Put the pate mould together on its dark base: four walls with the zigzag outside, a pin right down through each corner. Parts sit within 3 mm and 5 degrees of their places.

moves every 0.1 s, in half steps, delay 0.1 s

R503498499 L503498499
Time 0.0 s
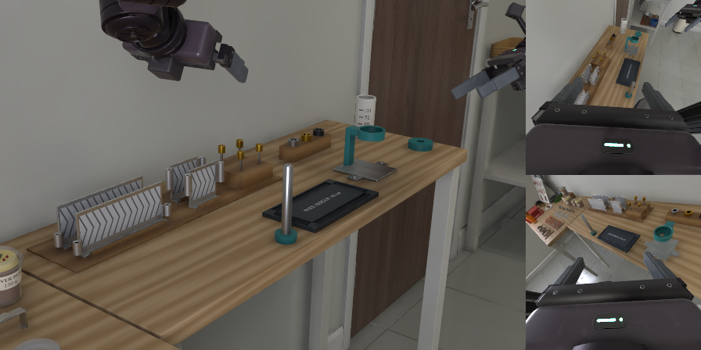C520 R597576573415548478490525596110e712496563 L483552500531550581593503463110e494446432

B503500505
R503500499 B510499518
B520498535
B529497550
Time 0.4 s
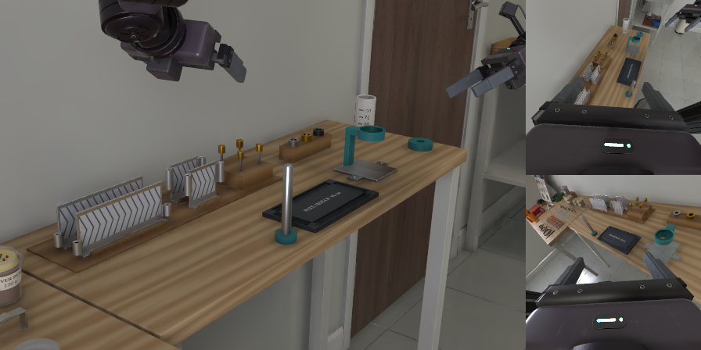C520 R593576574416548475486525596110e709496567 L482552497528550582594503467110e494446431

B535497560
B537497564
B536497563
B532497557
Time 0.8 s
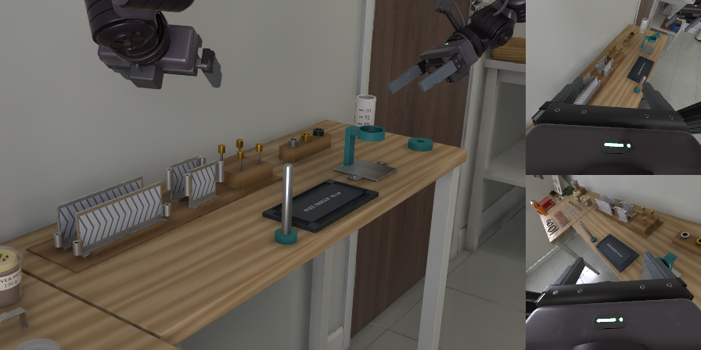C520 R567576583422548460469526591110e686496595 L472552487512550586599503484110e498446424

B526498547
B517499532
B507499514
hold
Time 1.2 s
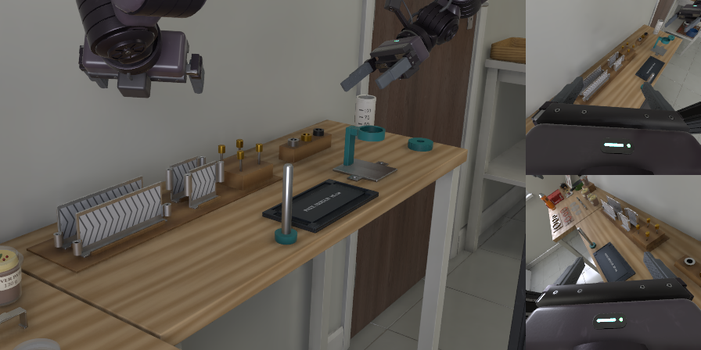C520 R549576585428548450457526587110e663496614 L468552478501550587600503497110e502445418

hold
hold
hold
hold
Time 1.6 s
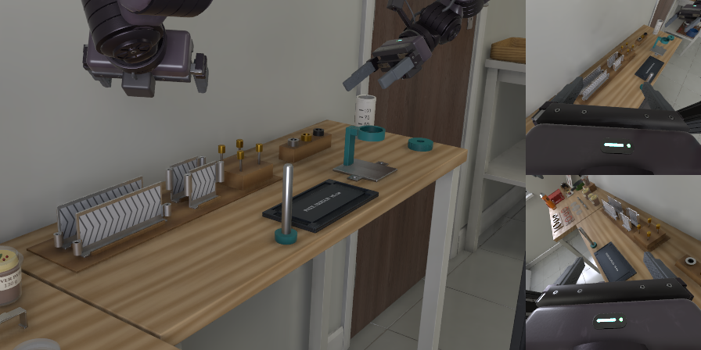C520 R551576585427548450457525587110e662496615 L469552477501550587600503497110e502446418

hold
hold
hold
R504500511503508499500 L521508515496500500460
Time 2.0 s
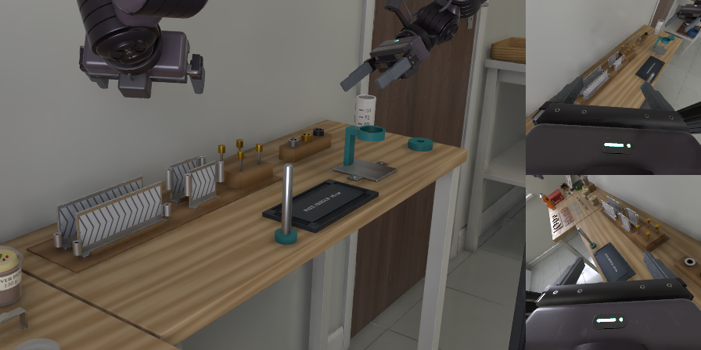C520 R550576585428548450457526587110e662496615 L468552478501550587600503497110e502446418

R502502528506516496500 L538522532489500499460
R503504539508522493500 L553532547485500499460
R503504548509528491500 L563538556482500500500
R503504553512532490500 L568542561479500501460
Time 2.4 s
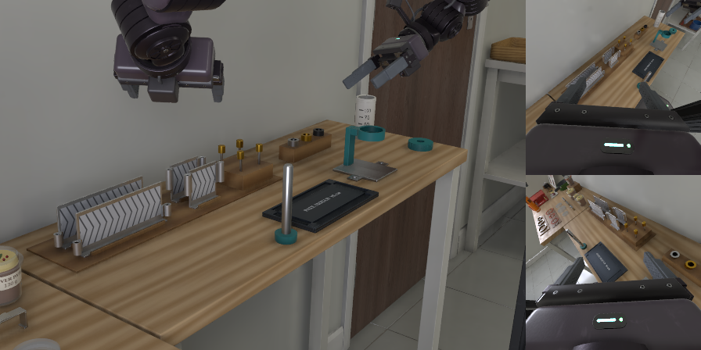C520 R550577592424553463471523593110e663493615 L477558486501557582600502497092e501444420

R503504551512532490500 L571542560479500501460
R503504551510532489500 L571542558480500499500
R503504551509532487500 L571542560480500499500
R504504549507532486500 L569542559480500499500
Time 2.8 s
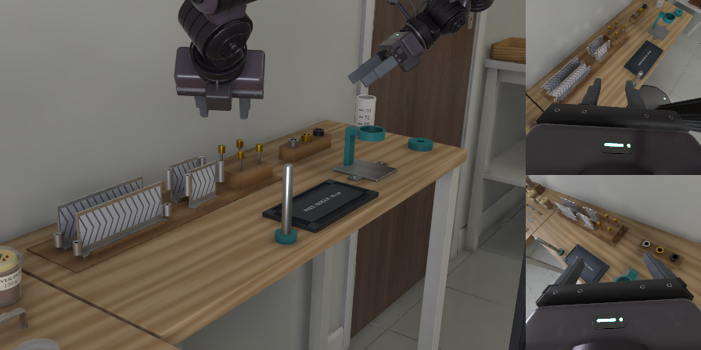C520 R551578604422562487496516599110e664488617 L492568500501569573600501497045e498448420

R504504549506532487500 L569542559480500499500
R506504550506532487500 L569542559480500499500
R507504548507532486500 L564542555480500499500
R507504548505532485500 L554540545482500500500
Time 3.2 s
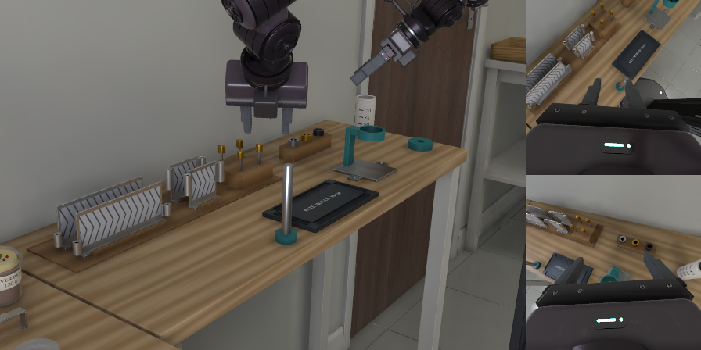C520 R551579615429570508522511597110e664487617 L507577514502579562600500497045e500469414

R507504548503532486500 L543536535487500500500
R508504547503534486500 L528528521493500501500
R506504546501532485500 L515520510496500500500
R505502543500530487500 L505512503
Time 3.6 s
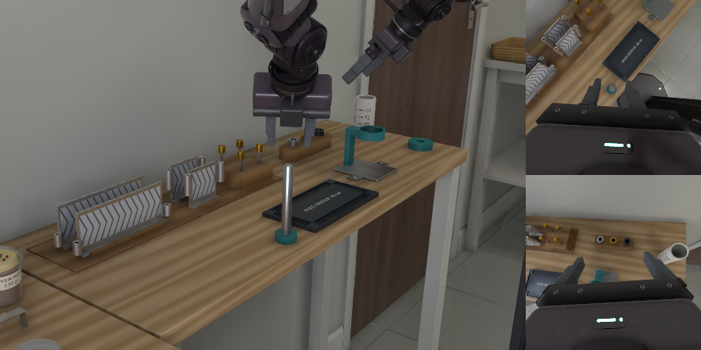C520 R553580626442577526546505588110e663493615 L515585520501584555600501497045e508495412

R507502539499528488500 L503506499
R508502529500522491500
R506502519499516493500 L502500496
R504500509500508496500
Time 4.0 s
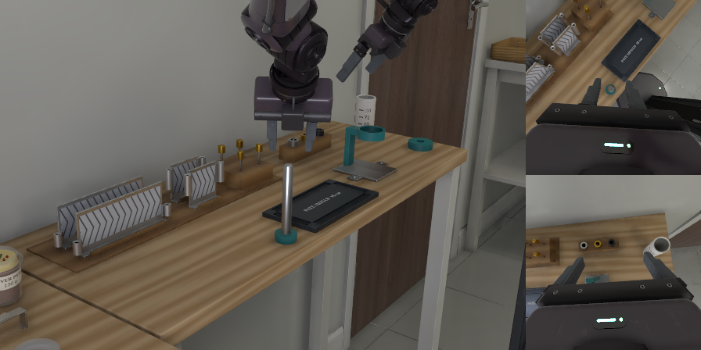C520 R554581634454581536562501578110e661500614 L515586521502584554600500497045e509498412

hold
hold
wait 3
R504498497 L504498497
hold
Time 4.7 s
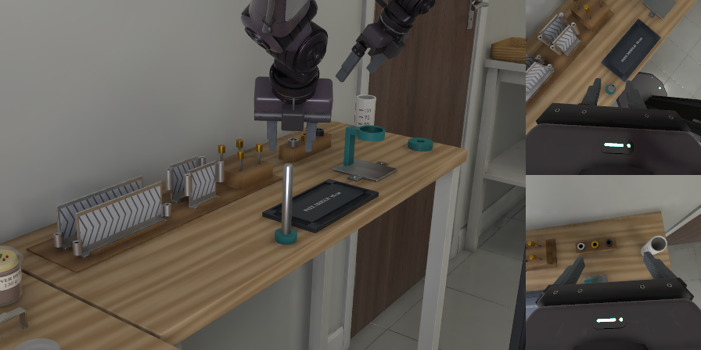C520 R554581635456582537564500577110e661502613 L515586521502584554600500497045e509497412

R502498496
hold
hold
L498522499
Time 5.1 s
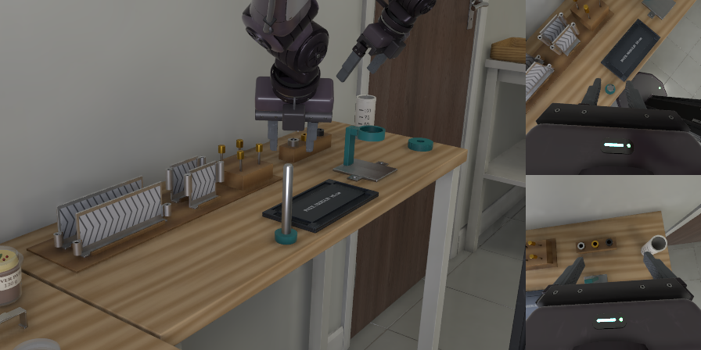C520 R554581634456582537564500577110e661501613 L516586520502584554600500497045e509497412

L497542501
L497544501
L498542499
L500540500
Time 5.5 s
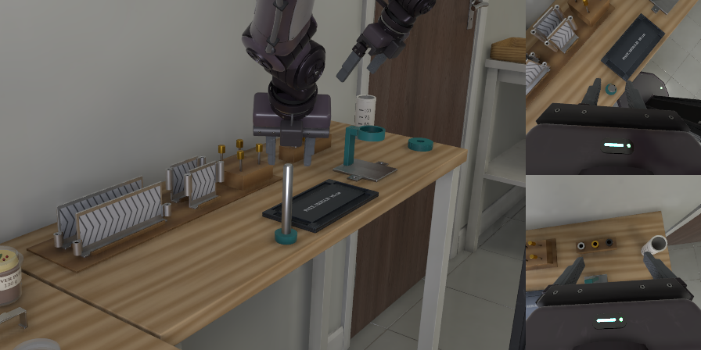C520 R554581634456582537564500577110e661501613 L515593521502584554600500497045e512503413

L501534498
L501518498
L501504498
hold
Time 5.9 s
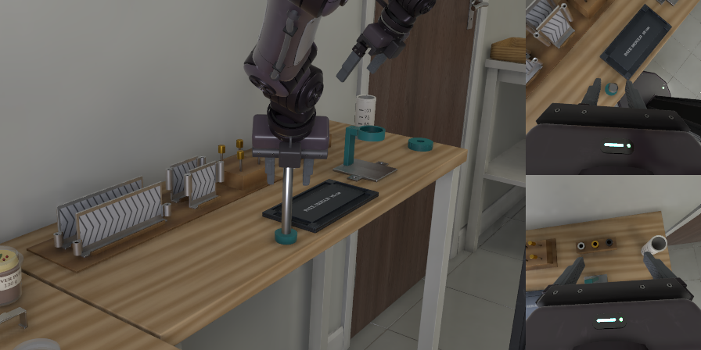C520 R554581634456582537564500577110e661501613 L515600521502584554600500497045e514507415

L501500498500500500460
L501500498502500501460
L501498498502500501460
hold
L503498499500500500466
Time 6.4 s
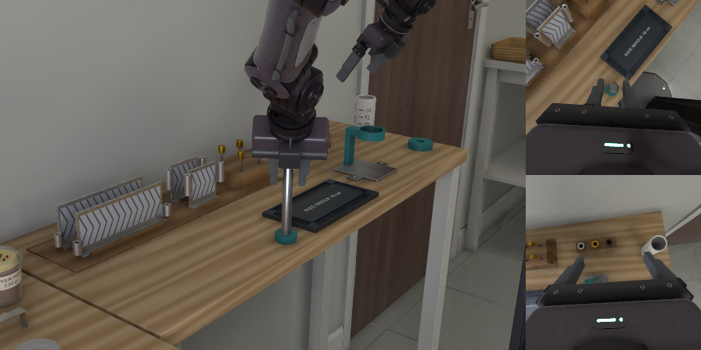C520 R554581634456582537564500577110e661501613 L515600521502584555600500497026e514507414

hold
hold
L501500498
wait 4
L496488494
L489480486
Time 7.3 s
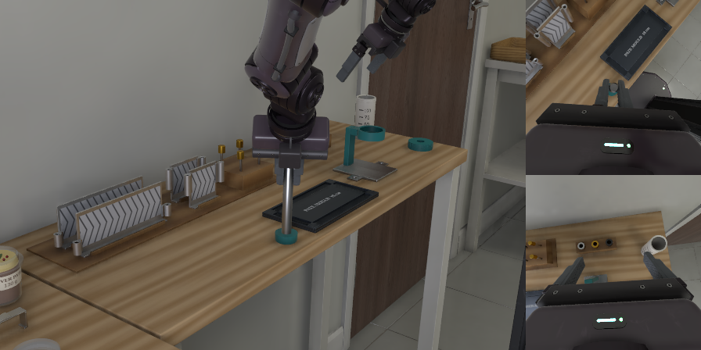C520 R554581634456582537564500577110e661501613 L515600521502584555600500497015e514507414

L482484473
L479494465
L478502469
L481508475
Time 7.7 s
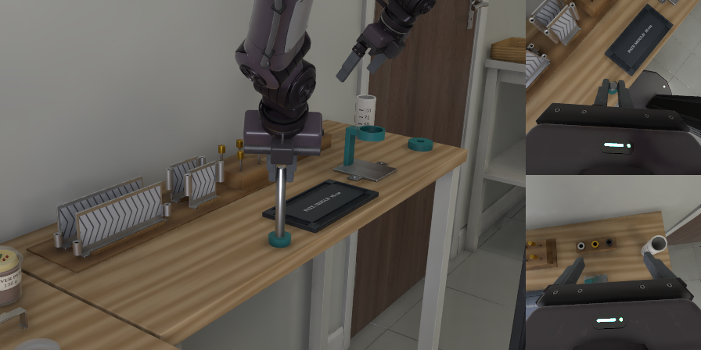C520 R554581634456582537564500577110e661501613 L511597516502584555600500497016e511500412

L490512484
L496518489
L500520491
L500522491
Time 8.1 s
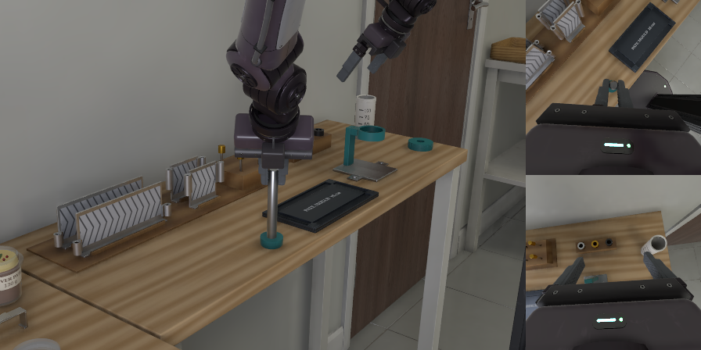C520 R554581634456582537564500577110e661501613 L509597513502583556600500496015e510497412

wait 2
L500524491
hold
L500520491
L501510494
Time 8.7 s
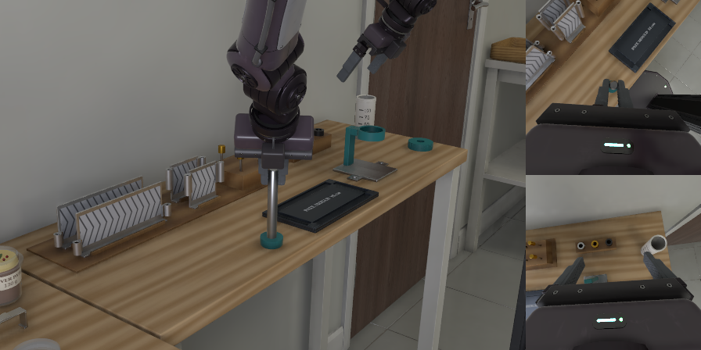C520 R554581634456582537564500577110e661502613 L508597514502583556600500496015e510497412

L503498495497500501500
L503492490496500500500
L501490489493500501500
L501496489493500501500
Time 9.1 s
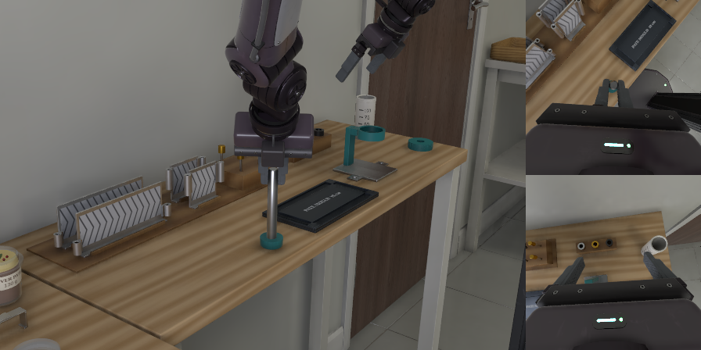C520 R554581634456582537564500577110e661501613 L508597512502584554600500496015e509496411

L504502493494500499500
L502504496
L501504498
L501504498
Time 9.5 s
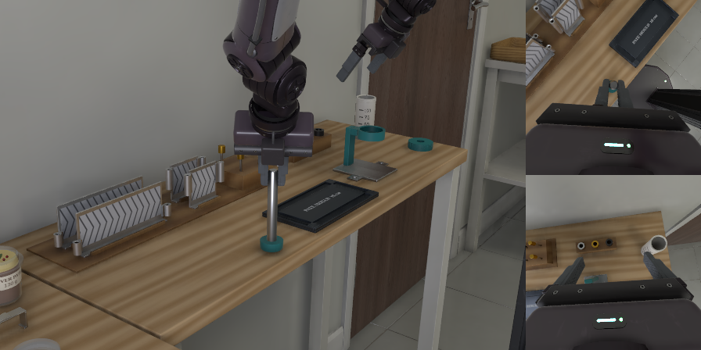C520 R554581634456582537564500577110e661501613 L508597511502586551600500496015e509496412

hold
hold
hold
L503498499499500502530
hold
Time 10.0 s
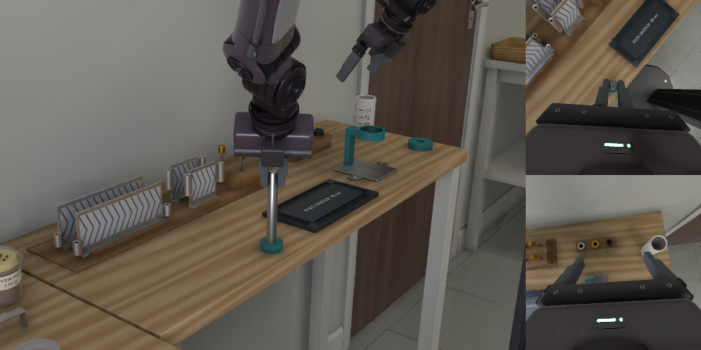C520 R554581634456582537564500577110e661501613 L508598511502586551600500496015e509496412

hold
L501500498
hold
hold
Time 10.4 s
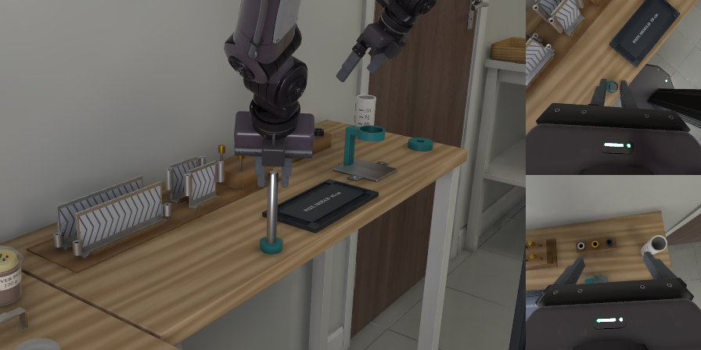C520 R554581634456582537564500577110e661501613 L508597511501586551600501496032e509496412

hold
hold
hold
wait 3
L501474498
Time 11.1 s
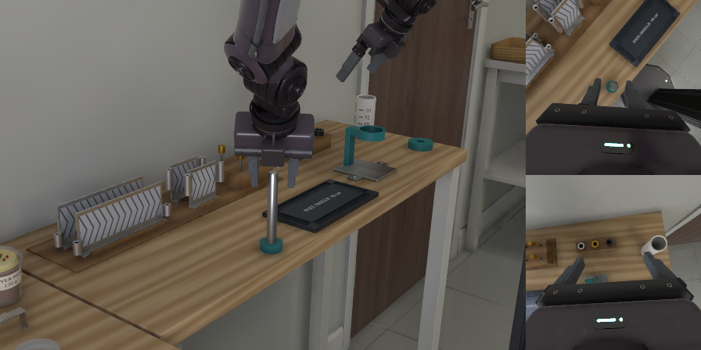C520 R554581634456582537564500577110e661501613 L508598511501586551600501496045e509496412

L500448500500498500479
L490438502501488498500
L478440504503478499500
L470462507502470501500
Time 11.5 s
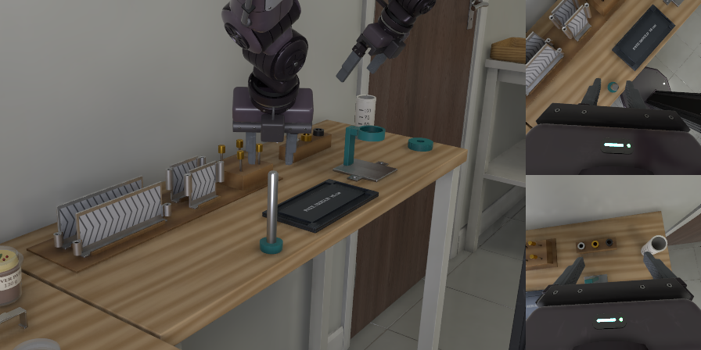C520 R554581634456582537564500577110e661501613 L506587511499586551600500503043e506488411

L462488508500464500500
L461502507502462501500
L462506505502462501500
L463508506502462501500
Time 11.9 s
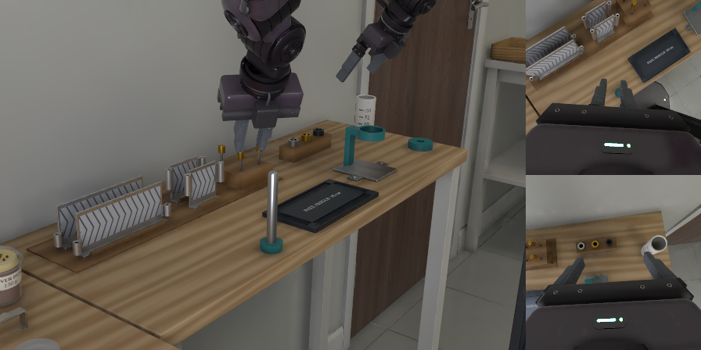C520 R554581634456582537564500577110e661501613 L498584513485586549596500530024e505486411

L461506507501464503500
L462506505499464502500
L463506506500462500500e521552506
L464506504502462501500
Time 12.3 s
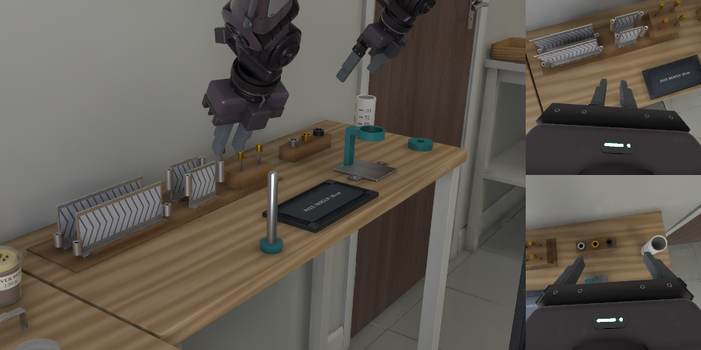C520 R554581634456582537564500577110e661501613 L489586515471585543583500555024e508495412

L465508503502464501500
L462506504501464503500
L462506504499462502500
L464506504500462500500
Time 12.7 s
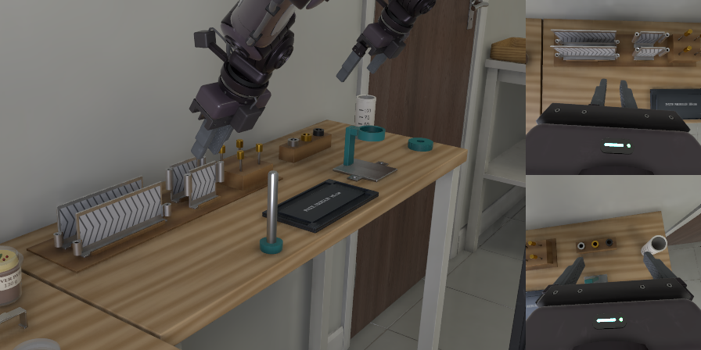C520 R554581634456582537564500577110e661501613 L481588516459585534564500577024e512505414

L464506504502464501500
L464506504501464503500
L465506503499462502500
L465506503499462502500
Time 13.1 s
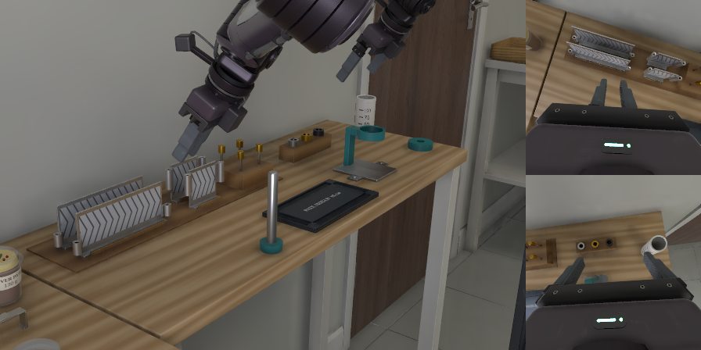C520 R554581634456582537564500577110e661501613 L472589518451584521539500592024e516516420

L465506503502464501500
L465506503502464501500
L465506503501462503500
L465504503499462502500
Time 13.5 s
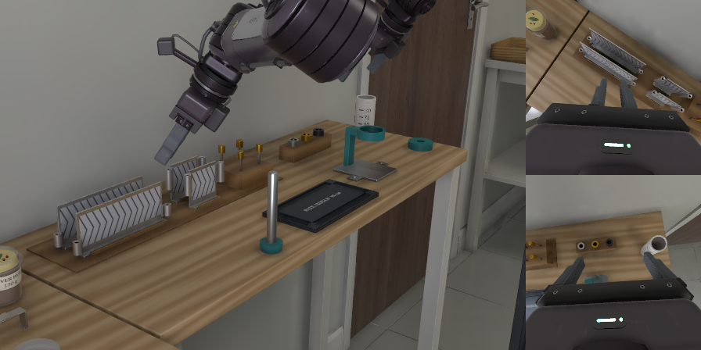C520 R554581634456582537564500577110e661501613 L464591518446584506512500599024e517525428

L466504501499464502500
L468506502499464502500
L468506502499464502500
L468506502502462501500
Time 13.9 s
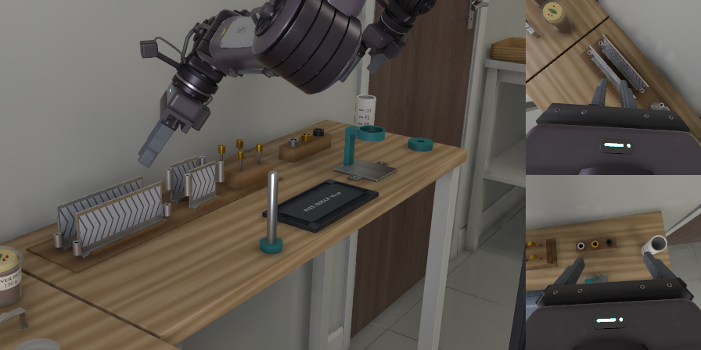C520 R554581634456582537564500577110e661501613 L457593519446583490483501599024e515530438

L468506502502462501500
L468506502499464502500
L470506503499464502500
L470506503499462502500
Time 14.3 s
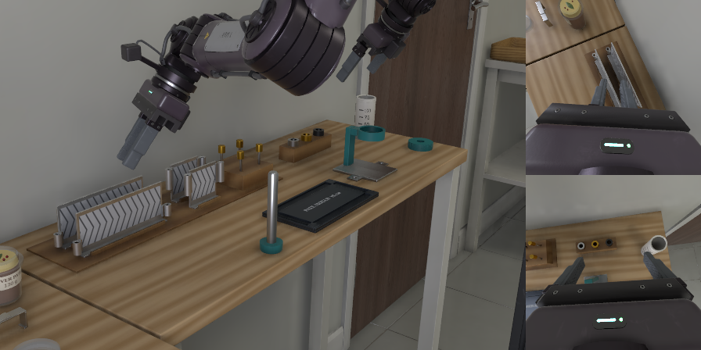C520 R554581634456582537564500577110e661501613 L449594520450583475456500590024e512534450

L470506503499464502500
L470506503500464500500
L471506504500464500500
L476508504499470502500
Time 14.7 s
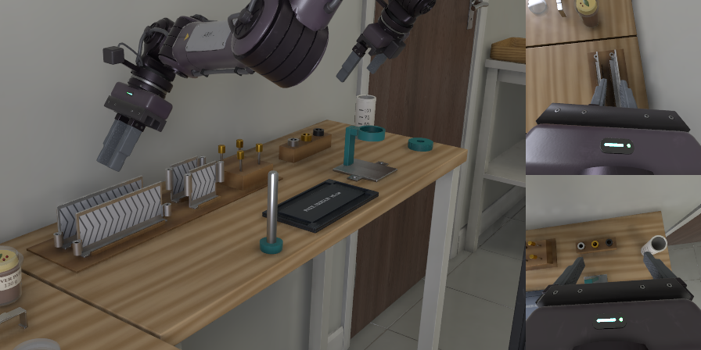C520 R554581634456582537564500577110e661501613 L442596521459583461432500573024e509534463

L481512502499476502500
L487514498502484501500
L494514499502490501500
L499512497
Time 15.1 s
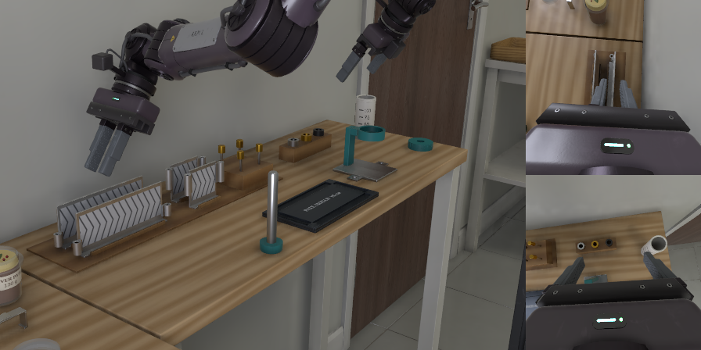C520 R554581634456582537564500577110e661501613 L438599522465582455421500561024e506533472

L499506497
hold
hold
hold
L496516494
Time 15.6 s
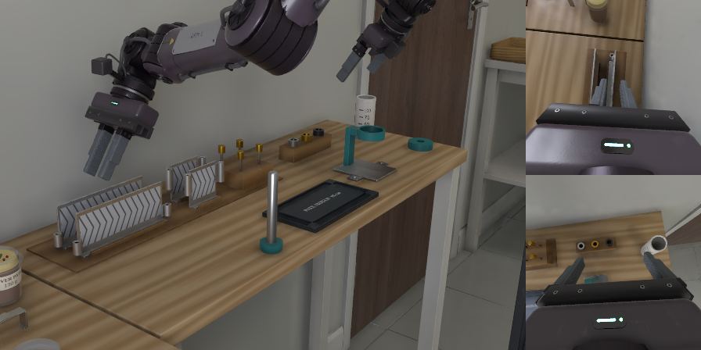C520 R554581634456582537564500577110e661501613 L438600522466582455420500560024e506533474

L495532488
L496534491
L498530495
L502528496
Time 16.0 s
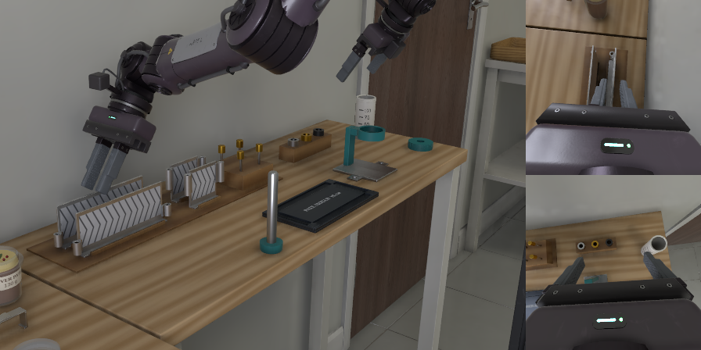C520 R554581634456582537564500577110e661501613 L437607521466582455420500560024e507533476

L501526498
L501514498499500502500
L501502498
hold
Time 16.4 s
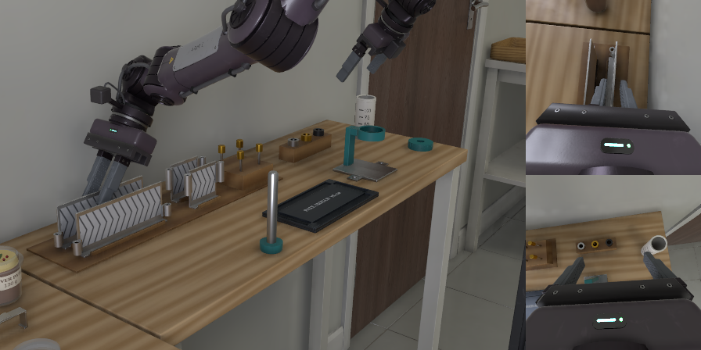C520 R554581634456582537564500577110e661501613 L437611521465582454420500560024e507533478

L502498496500500500476
hold
hold
hold
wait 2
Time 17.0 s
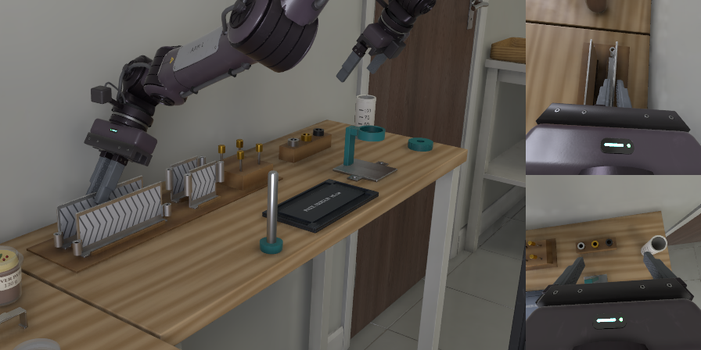C520 R554581634456582537564500577110e661501613 L437611521465582454420500560004e507533478

hold
hold
L499474497
L501448498
L503424499501504498500
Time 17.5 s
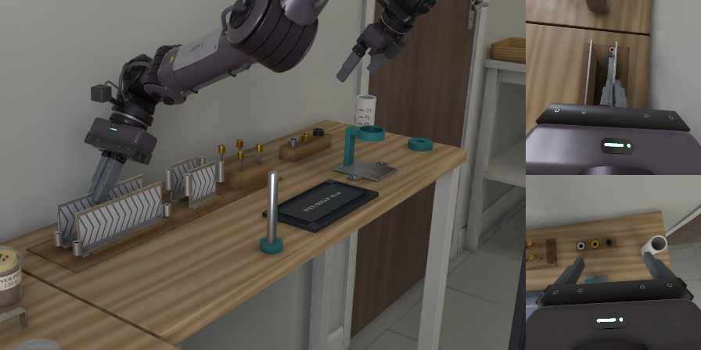C520 R554581634456582537564500577110e661501613 L437609521465582454420500560003e507533477

L508412502500508500500
L516422508502518501500
L525444513502530501500
L529470517502536501500
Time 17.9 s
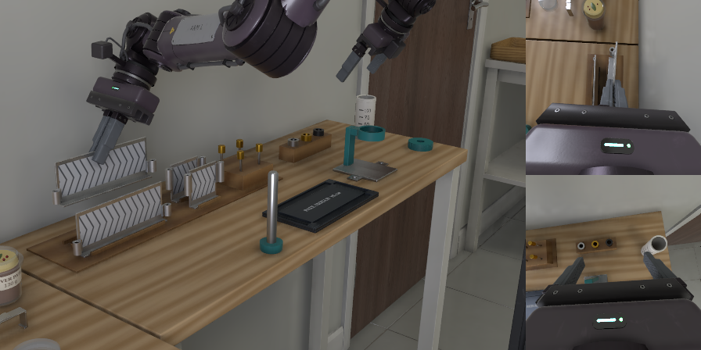C520 R554581634456582537564500577110e661501613 L438592522462582458425499566003e506533468

L530490520501536503500
L531500518501536503500
L530500520502536501500
L531500518503536499500
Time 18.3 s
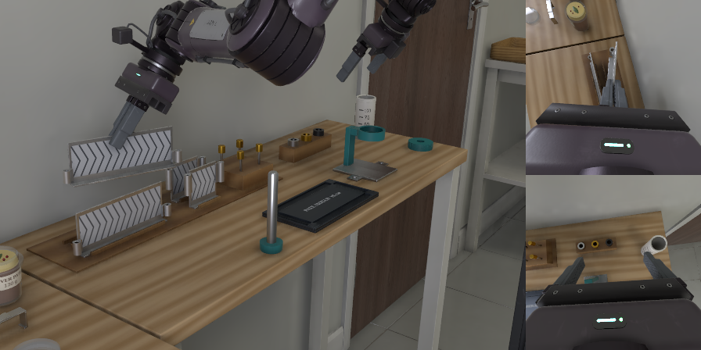C520 R554581634456582537564500577110e661501613 L445589526450582471447498585003e508533459

L533498519503536499500
L533498519502536501500
L531498518502534501500
L526500515503528499500
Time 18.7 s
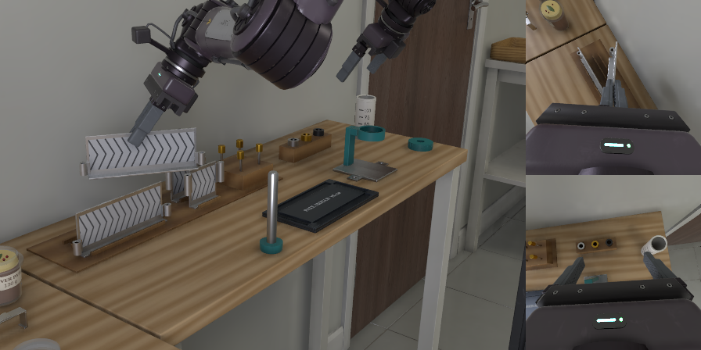C520 R554581634456582537564500577110e661501613 L452589531444582487472496596003e509532452

L517500511503520499500e509500487
L509500504502512501500e507502495
L504498500e502502501
Le498500504
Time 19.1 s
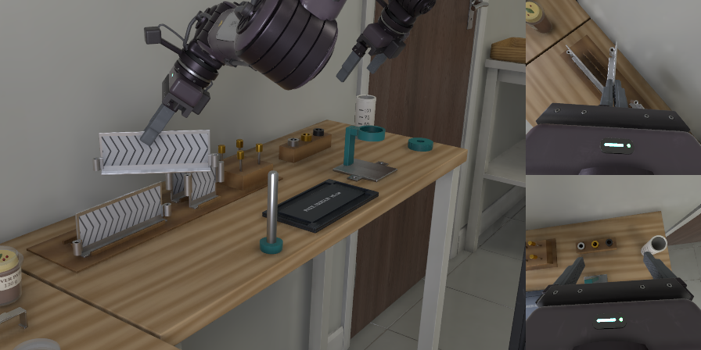C520 R554581634456582537564500577110e661501613 L456589534443582497488495599003e510532448

hold
hold
L510498503500508500500
L518498509500518500500
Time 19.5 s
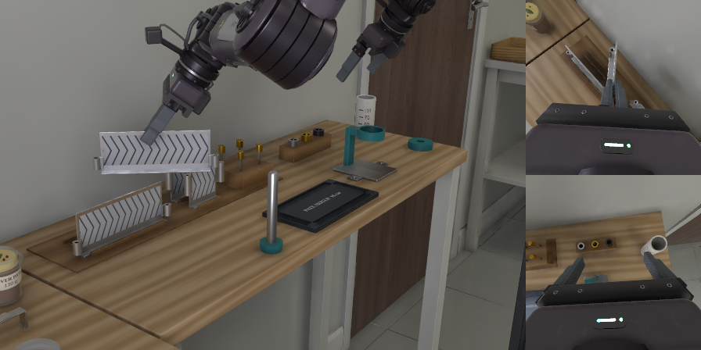C520 R554581634456582537564500577110e661501613 L456589534443582498488495599003e510531448

L527498513503526499500
L531498518503532499500
L533498519503536499500
L535500520503536499500
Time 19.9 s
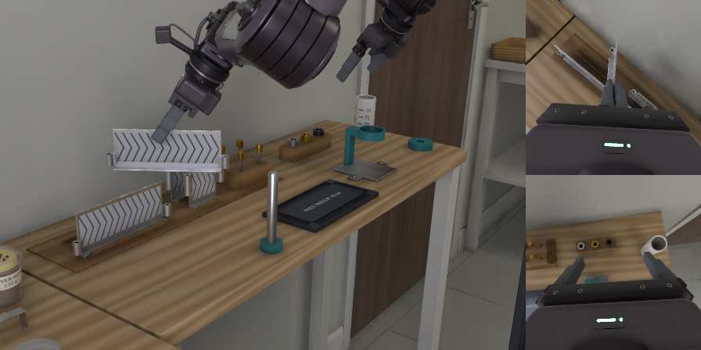C520 R554581634456582537564500577110e661501613 L461589537444582509507494600003e510530445

L537498521503536499500
L537498521503536499500
L538498519503536499500
L538500517503536499500
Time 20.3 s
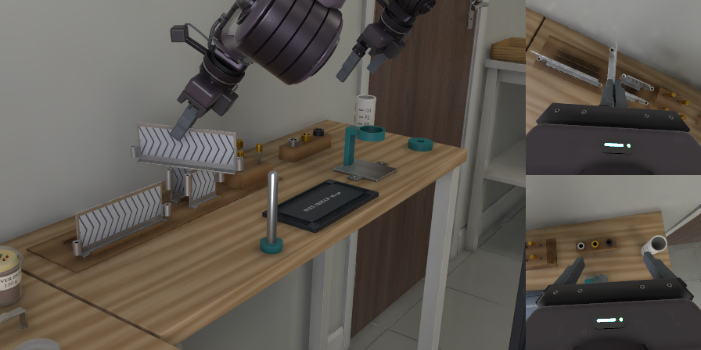C520 R554581634456582537564500577110e661501613 L469589542449582526534492594003e510528440

L538500519503536499500
L538500519503536499500
L538498519503538499500
L538498517502538496500
